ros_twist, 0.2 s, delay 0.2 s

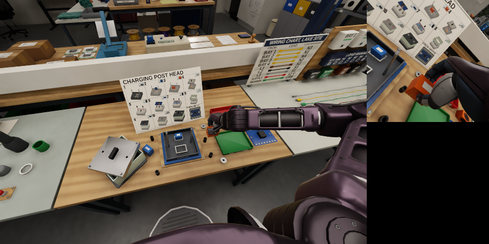R 430 -221 160, 0 0 -100, 100 -1 0, 26, tips 13 19 104, 19 58 105, 5 58 105, -8 34 49, -18 33 44. Base. Head -13 52. Camera 124 -20 643, 61 -13 -78, -22 -98 0

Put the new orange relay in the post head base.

twist: {linear: {x: 0.005, y: 0.242, z: 0.010}, angular: {x: 0.00, y: 0.00, z: 0.00}}
gripper: {position: 0.011}
thumb: {thumb_x: 0.000, thumb_y: 0.000, thumb_z: 0.000}
index: {index_x: 0.000, index_y: 0.000, index_z: 0.000}
middle: {middle_x: 0.000, middle_y: 0.000, middle_z: 0.000}
ring: {ring_x: 0.000, ring_y: 0.000, ring_z: 0.000}
little: {little_x: 0.000, little_y: 0.000, little_z: 0.000}
cmd_vel: {linear: {x: 0.000, y: 0.000}, angular: {z: 0.00}}
head: {pan: 0.00, tilt: 0.00}
